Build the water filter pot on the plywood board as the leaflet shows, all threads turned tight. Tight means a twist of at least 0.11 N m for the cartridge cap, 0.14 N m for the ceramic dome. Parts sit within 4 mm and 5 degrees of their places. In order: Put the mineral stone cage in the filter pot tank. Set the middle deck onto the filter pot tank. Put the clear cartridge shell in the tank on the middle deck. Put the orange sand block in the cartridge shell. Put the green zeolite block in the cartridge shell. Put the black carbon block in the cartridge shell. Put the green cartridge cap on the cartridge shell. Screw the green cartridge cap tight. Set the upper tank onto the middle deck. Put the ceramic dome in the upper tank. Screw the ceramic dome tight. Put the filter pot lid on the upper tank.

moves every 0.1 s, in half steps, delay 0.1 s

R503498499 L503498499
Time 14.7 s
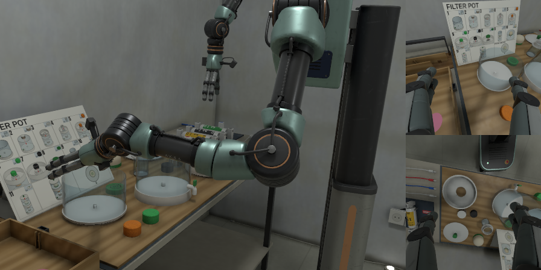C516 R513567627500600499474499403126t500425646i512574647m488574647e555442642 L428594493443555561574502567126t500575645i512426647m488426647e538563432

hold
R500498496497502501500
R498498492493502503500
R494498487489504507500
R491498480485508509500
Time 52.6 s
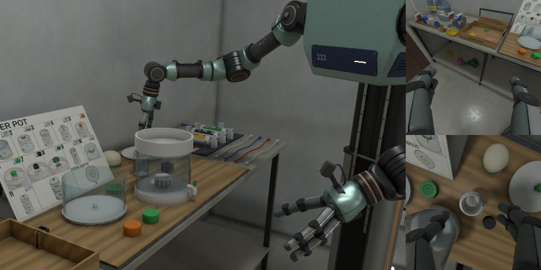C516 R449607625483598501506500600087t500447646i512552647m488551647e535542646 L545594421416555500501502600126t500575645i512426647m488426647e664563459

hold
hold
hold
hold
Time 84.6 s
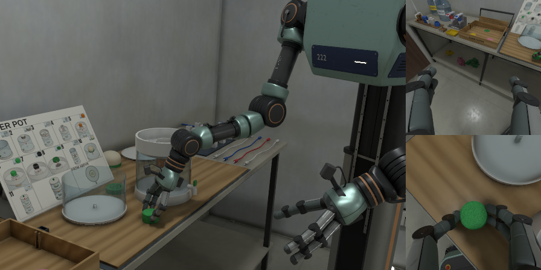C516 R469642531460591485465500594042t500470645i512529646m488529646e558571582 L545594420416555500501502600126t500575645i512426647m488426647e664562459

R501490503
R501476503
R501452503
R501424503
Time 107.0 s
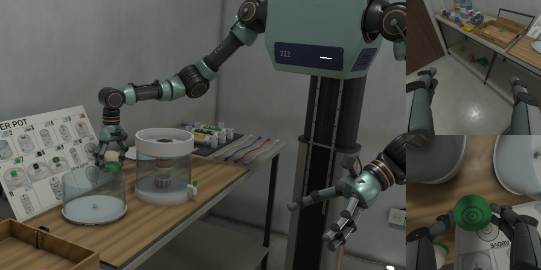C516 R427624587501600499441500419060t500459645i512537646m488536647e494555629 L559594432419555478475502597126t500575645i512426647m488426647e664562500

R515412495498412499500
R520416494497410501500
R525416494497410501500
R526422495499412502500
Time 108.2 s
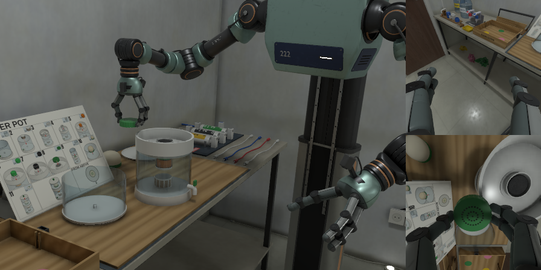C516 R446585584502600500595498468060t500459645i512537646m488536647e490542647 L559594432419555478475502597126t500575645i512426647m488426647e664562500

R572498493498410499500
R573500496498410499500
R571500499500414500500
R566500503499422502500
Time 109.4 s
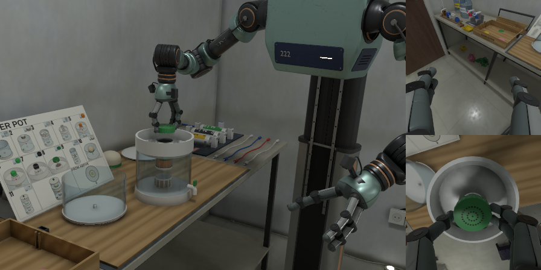C516 R474588582500600500563500578060t500459645i512537646m488536647e498542657 L559594431419555478475502597126t500575645i512426647m488426647e664563500

R502524501499500497500
R502546501499500494500
R502546501
R502528501
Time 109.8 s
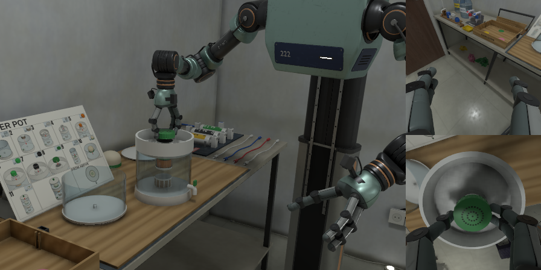C516 R474594582502600500563499578060t500459645i512537646m488536647e501546656 L559594432419555478475502597126t500575645i512426647m488426647e664563500

R502520501
R502516501
R502510501
hold
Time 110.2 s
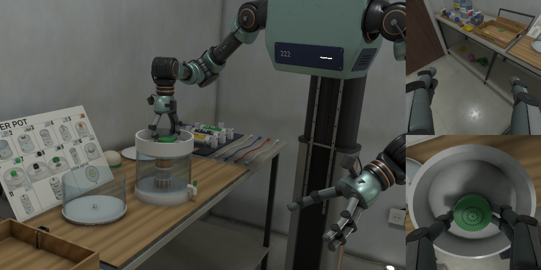C516 R474598582502600500563499578060t500459645i512537646m488536647e504550655 L559594432419555478475502597126t500575645i512426647m488426647e664563500

hold
hold
R502502501500528500500
R502502501500558500500
R502502501500586500500
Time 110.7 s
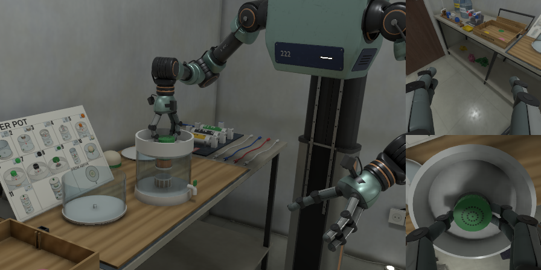C516 R474598582502600500568499574060t500459645i512537646m488536647e504550654 L559594432419555478475502597126t500575645i512426647m488426647e663563500

R502502501500604500500
R502502501498614499500
R502502501498618499500
R502502501500618500500
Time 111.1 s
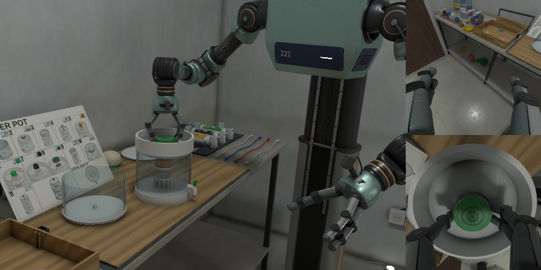C516 R474599582501600498599499516060t500459645i512536646m488536647e504549656 L559594431419555478475502597126t500575645i512426647m488426647e663563500

R502502501500616500500
R502502501500618500500
R502502501500616500500
R502502501500616500500
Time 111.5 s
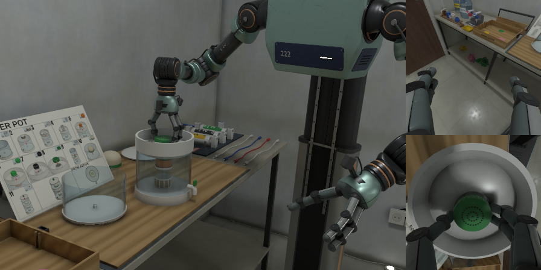C516 R474599582500600498579499439060t500459645i512536646m488536647e504549656 L559594431419555478475502597126t500575645i512426647m488426647e664563500

R502502501500616500500
R502502501500616500500
R502502501500616500500
R502502501500618500500
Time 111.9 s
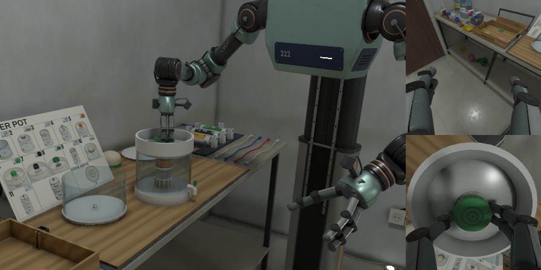C516 R473599582498600499512499401060t500459645i512536646m488536647e506551655 L559594431419555478475502597126t500575645i512426647m488426647e664563500

R503502502498618499500
R503502502500618500500
R501502503500616500500
R501502503500618500500
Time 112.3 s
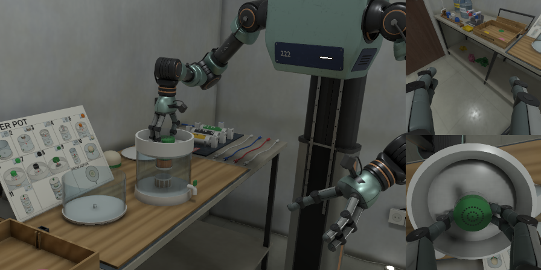C516 R473599582498600501429499429060t500459645i512536646m488536647e507553653 L559594432419555478475502597126t500575645i512426647m488426647e664563500

R501502503500618500500
R502504501500616500500
R502502501500616500500
R502502501500618500500
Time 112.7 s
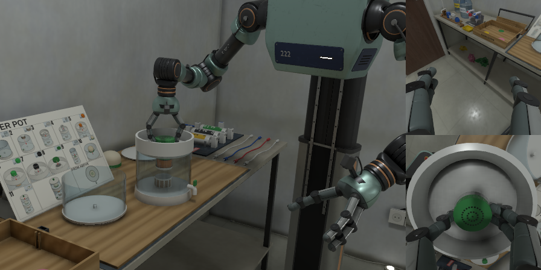C516 R473599582499600502400499492060t500459645i512536646m488536647e507554652 L559594432419555478475502597126t500575645i512426647m488426647e664563500

R501504503500618500500
R502502501499618502500
R502502501499616502500
R502502501500618500500
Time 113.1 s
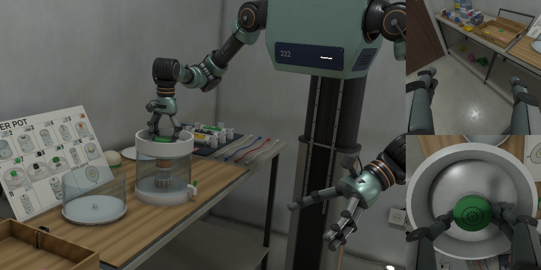C516 R473599582500600503426499567060t500459645i512536646m488536647e506554651 L559594432419555478475502597126t500575645i512426647m488426647e664563500

R501502503500616500500
R501502503500598500500
R501502503500578500500
R501502503500546500500
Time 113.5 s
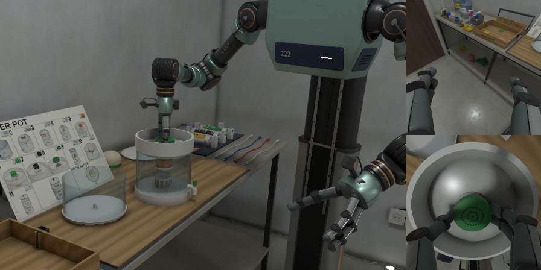C516 R474599582502600502493499600060t500459645i512536646m488536647e506553652 L559594431419555478475502597126t500575645i512426647m488426647e663563500

hold
R499502502500504500500
hold
Rt500524495i500480496m500480495
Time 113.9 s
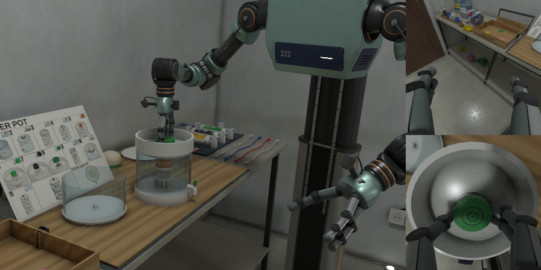C516 R474599582502600501513499599060t500459645i512536646m488536647e505552653 L559594431419555478475502597126t500575645i512426647m488426647e664563500

Rt500508499i500493499m500493499
R502500501t500499500i500501500m500501500
Rt500498500i500502500m500502500
R502500501500496500500t500497500i500503500m500503500
R502498501499472502500t500496500i500504500m500504500
R503496499498444503500t500491500i500510500m500512500
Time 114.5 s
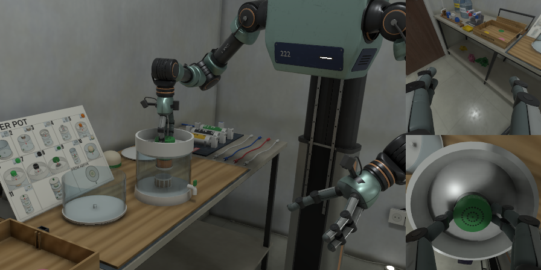C516 R474599582502600501511498599066t500456645i512540646m488539647e506553653 L559594431419555478475502597126t500575645i512426647m488426647e663563500

R504496500496416502500t500495500m500510500
R503498502497400501500i500506500m500506500
R501498503499392502500i500502500
R499498502500388500500
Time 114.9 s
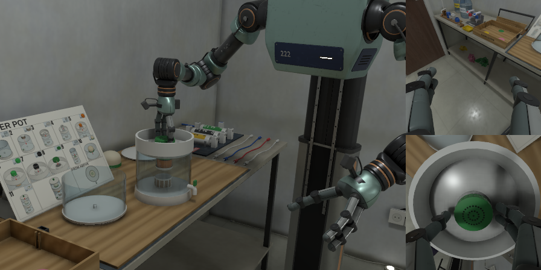C516 R474599582501600500453500588081t500450645i512548647m488548647e506552654 L559594432419555478475502597126t500575645i512426647m488426647e664563500

R502500501500388500500
R502500501500390500500
R502498501500390500500
R502498501500388500500
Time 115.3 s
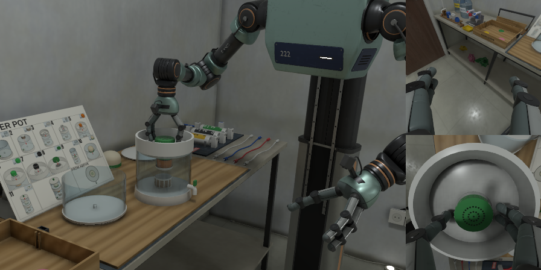C516 R474599582500600500404500529081t500450645i512548647m488548647e506552654 L559594431419555478475502597126t500575645i512426647m488426647e664563500

R502498501500388500500
R502498501500388500500
R502498501500386500500
R502498501500388500500
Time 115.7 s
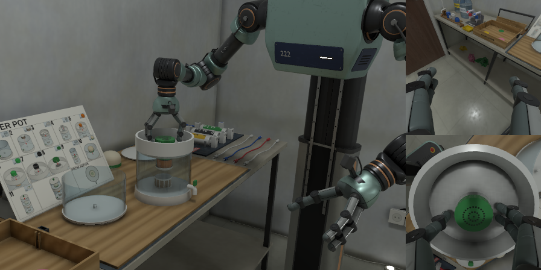C516 R474599582500600501412500453081t500450645i512548647m488548647e506552653 L559594431419555478475502597126t500575645i512426647m488426647e664563500

R502500501500390500500
R501498503500390500500
R502498504500388500500
R502498504500388500500
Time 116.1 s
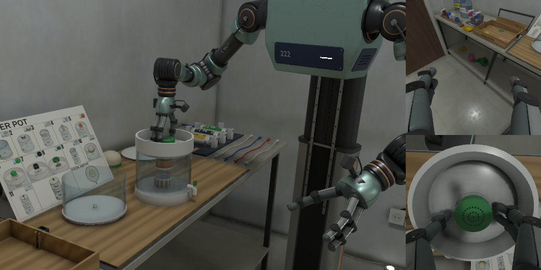C516 R474599582500600500471500404081t500450645i512548647m488548647e506552653 L559594431419555478475502597126t500575645i512426647m488426647e664563500

R502500501500390500500
R500498500500390500500
R502498501500388500500
R501498503500390500500
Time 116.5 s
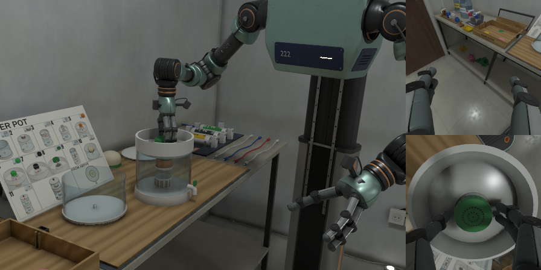C516 R474599582500600500545500411081t500450645i512548647m488548647e506552654 L559594432419555478475502597126t500575645i512426647m488426647e664563500

R501498503500388500500
R502498501500392500500
R502498501500410500500
R502498501500438500500
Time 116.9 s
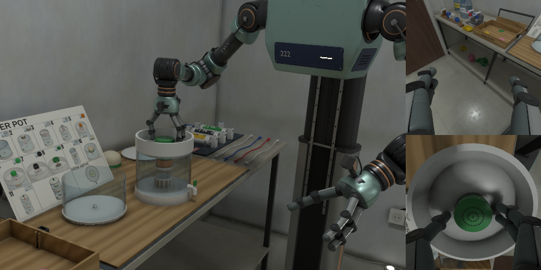C516 R474599582500600500594500467081t500450645i512548647m488548647e506551654 L559594432419555478475502597126t500575645i512426647m488426647e664563500

R502498501500466500500
hold
hold
hold
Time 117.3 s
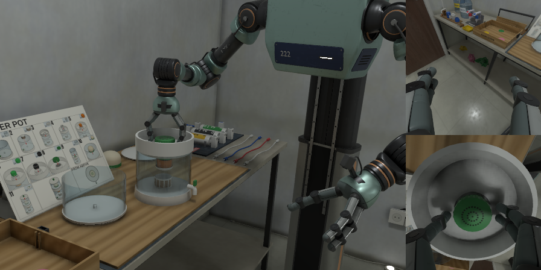C516 R474599582500600500599500487081t500450645i512548647m488548647e506552654 L559594431419555478475502597126t500575645i512426647m488426647e664563500

hold
R501498503500498500500t500505500i500496500m500496500
R501498503500494500500t500506500i500495500m500495500
Ri500495500m500495500
Ri500495500m500495500
Ri500495500m500495500
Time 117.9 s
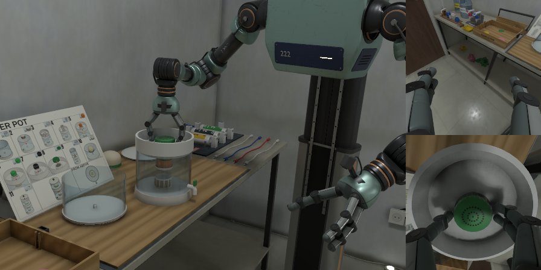C516 R474599582500600500599500490072t500455645i512544647m488544647e506551654 L559594431419555478475502597126t500575645i512426647m488426647e664563500

Rt500504500i500495500m500495500
R502500501499504502500t500505500i500495500m500495500
R502500501499510502500t500505500i500495500m500495500
R502500501500532500500t500501500i500499500m500499500
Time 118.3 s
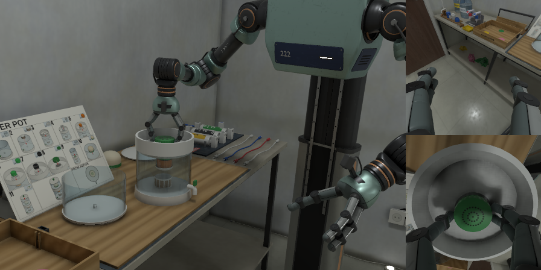C516 R474599582500600500599500489064t500458645i512539647m488539647e506551654 L559594431419555478475502597126t500575645i512426647m488426647e664563500

R502500501500556500500t500515498i500489498m500489498
R502502501500586500500t500531493i500478496m500478496
R501502503500608500500t500541487i500470492m500469492
R501502503500618500500m500470492
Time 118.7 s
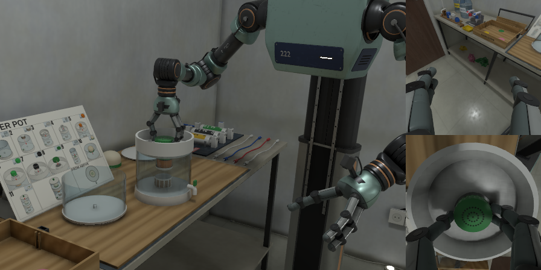C516 R474599582500600500589500454061t500460645i512537646m488537646e506552654 L559594431419555478475502597126t500575645i512426647m488426647e664563500

R501502503500618500500t500540486i500468492m500468492
R502502504500620500500m500468491
R501502506500620500500
R500502504500620500500
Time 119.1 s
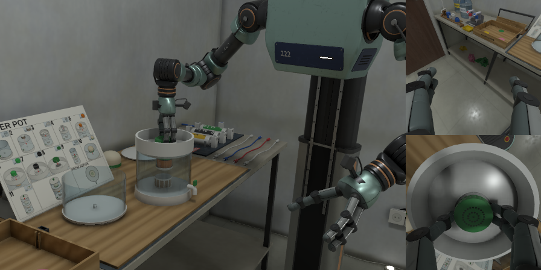C516 R474600582500600500527500404059t500461645i512537646m488537646e506552654 L559594431419555478475502597126t500575645i512426647m488426647e664563500

R500502504500618500500
R500504504500620500500
R500506504500618500500
R500510504500618500500
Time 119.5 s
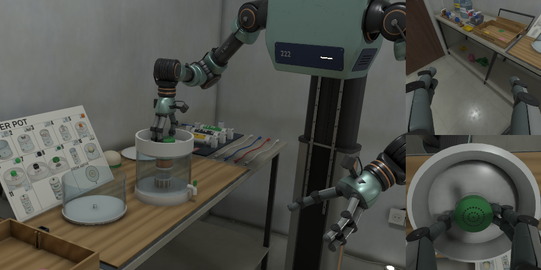C516 R474600582500600500446500416059t500461645i512537646m488537646e506552654 L559594431419555478475502597126t500575645i512426647m488426647e664563500

R500512504500622500500
R500516504501618498500
R500518504501622498500
R500518504501620498500
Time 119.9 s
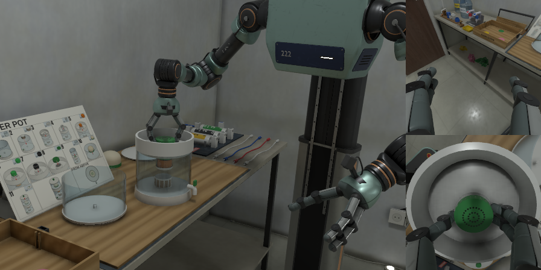C516 R474600582499600500401499483059t500461645i512537646m488537646e507552654 L560594431419555478475502597126t500575645i512426647m488426647e663563500

R500518504501620498500
R500516504499620497500
R500516504498614499500
R501516506500590500500
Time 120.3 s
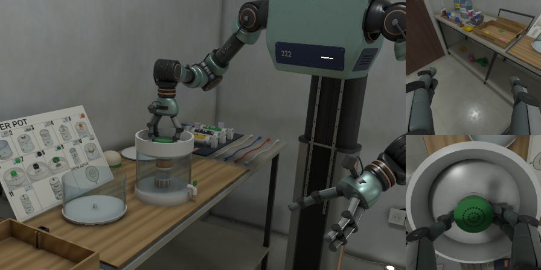C516 R474600582500600500428500569059t500461645i512538646m488538646e507553653 L560594431419555478475502597126t500575645i512426647m488426647e663563500

R501516506501558498500
R501516506499530497500
R499516506499512497500
hold
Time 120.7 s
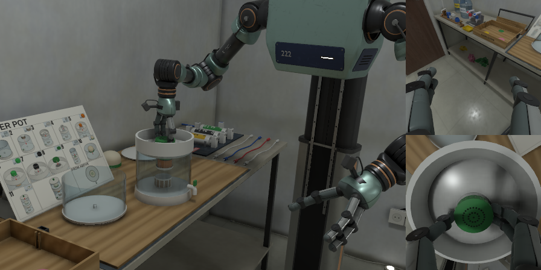C516 R474600582499600500456500590059t500461645i512538646m488538646e507553653 L560594431419555478475502597126t500575645i512426647m488426647e663563500

hold
R500512504501498498500
R500506504501496498500
R500504504
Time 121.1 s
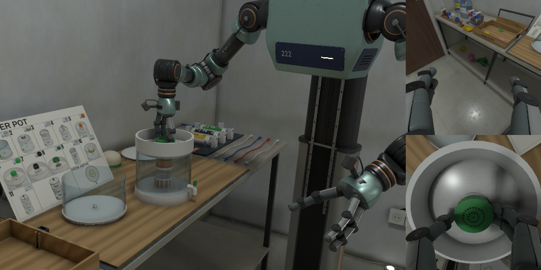C516 R474600582500600500456499590059t500461645i512537646m488537646e507553653 L560594431419555478475502597126t500575645i512426647m488426647e663563500

R498500503498496499500
hold
hold
hold
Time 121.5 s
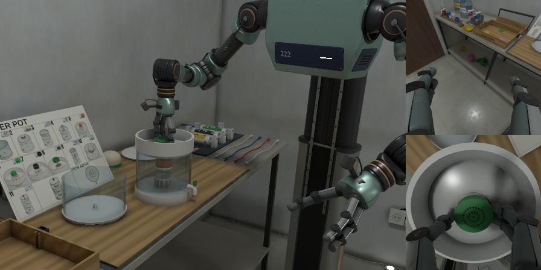C516 R473600582500600500455500589059t500461645i512537646m488537646e506552654 L559594431419555478475502597126t500575645i512426647m488426647e664563500

hold
R501500503t500521496i500483498m500483498
Rt500499500i500499500m500499500
R501498503500500500500t500499500i500501500m500501500
R502498501t500498500i500502500m500502500
Rt500498500i500504500m500504500
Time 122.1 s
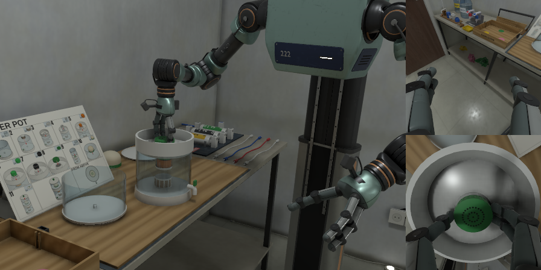C516 R473600582500600500455500589063t500458645i512539647m488539646e506552654 L559594431419555478475502597126t500575645i512426647m488426647e664563500

R502496501t500493500i500508500m500508500
R502486501t500492500i500509500m500509500
R502474501t500494500i500506500m500506500
R502460501t500498500
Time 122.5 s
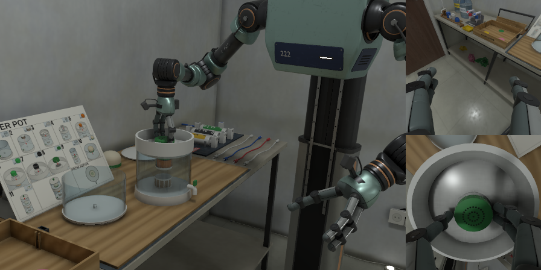C516 R473599582500600500455500589076t500452645i512546647m488546647e505552654 L559594431419555478475502597126t500575645i512426647m488426647e664563500

R502450501
R501444503
R501448503
R502460501
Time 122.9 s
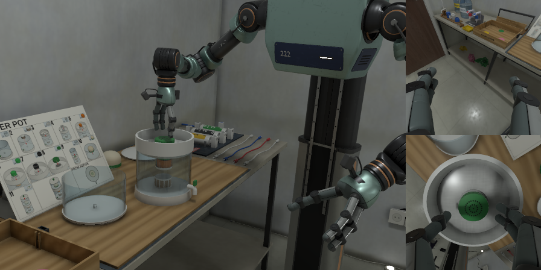C516 R473590582500600500455500589081t500450645i512548647m488548647e499544656 L559594431419555478475502597126t500575645i512426647m488426647e664562500

R503470499
R502482501
hold
hold
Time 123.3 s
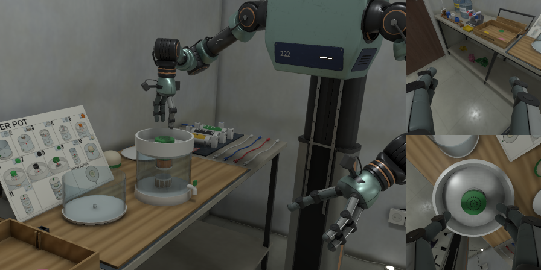C516 R473583582500600500455500589081t500450645i512548647m488548647e495539657 L559594431419555478475502597126t500575645i512426647m488426647e664563500

hold
hold
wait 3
R475502494496502500500t500510501i500492500m500491500
R447502484492502502500t500514501i500488500m500488500
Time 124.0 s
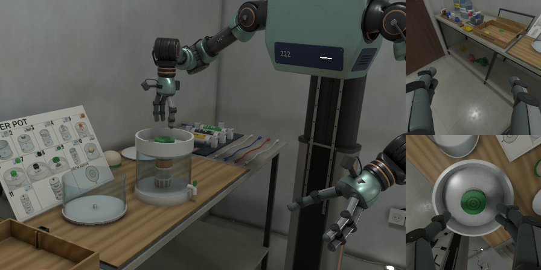C516 R473583582500600500455500589080t500451645i512548647m488548647e495539657 L559594431419555478475502597126t500575645i512426647m488426647e664563500

R420504477486502503500i500488500m500488500
R409506472483502504500t500511500i500488500m500488500
R402512473482502506500t500504499i500496500m500496500
R401520470481502507500t500517496i500487498m500487498
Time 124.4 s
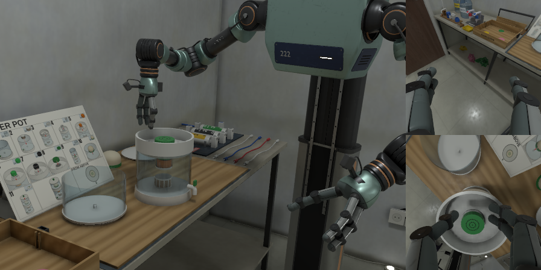C516 R456585577499600490456508589050t500466646i512534647m488533647e493540653 L559594431419555478475502597126t500575645i512426647m488426647e664563500

R406530473480502506500t500502500i500499500m500499500
R409540472480504506500t500513497i500489498m500489498
R414548473479504508500t500495502i500501501m500501501
R417554470479504508500
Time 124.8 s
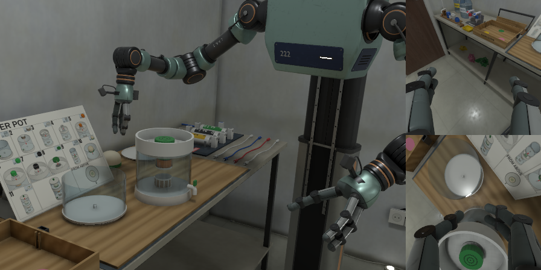C516 R437592570495597477457519589032t500477644i512526646m488526646e492546644 L559594432419555478475502597126t500575645i512426647m488426647e664562500

R422554473481504507500
R429552475482504506500
R444546480485502505500t500499500
R459542487488502504500
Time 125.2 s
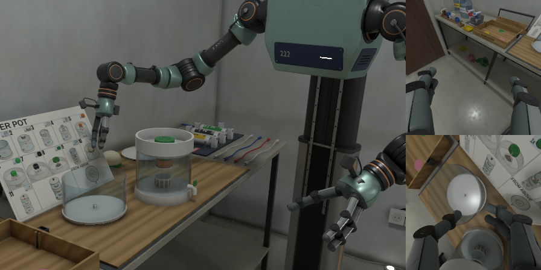C516 R421603565491593465459529586041t500470646i512529647m488528647e491551633 L559594431419555478475502597126t500575645i512426647m488426647e664562500

R478536494
R491530499
R500518500499500502500
hold
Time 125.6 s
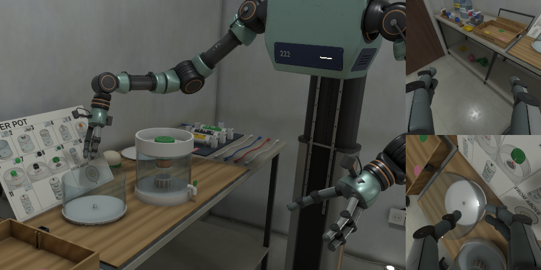C516 R416610563490592461459532585042t500470646i512529647m488528647e491552627 L559594432419555478475502597126t500575645i512426647m488426647e664562500

hold
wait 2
R502512501t500505500i500495500m500496500
R502528501t500506500m500495500
R503540499499502502500t500506500i500495500m500495500
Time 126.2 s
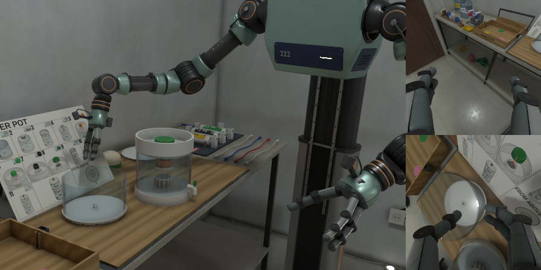C516 R416611563489591461458532585040t500471646i512528647m488528647e491553627 L559594432419555478475502597126t500575645i512426647m488426647e664562500

R503542499t500506500i500495500m500495500
R503538502t500506500i500495500m500495500
R502530501t500506500i500495500m500495500
R502522501t500506500i500495500m500495500
